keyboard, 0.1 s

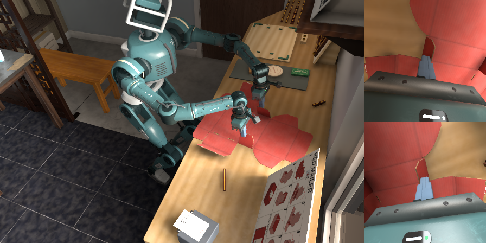R 184 1071 900, 14 99 -8, -55 1 -84, 0. L 301 1072 1082, 12 99 -8, -55 0 -84, 0. Base. Camera 1145, -7 73 68, 100 10 0

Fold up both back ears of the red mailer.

R> d5 f7 w8 i1 l1 L> a5 f7 s7 k1 j1
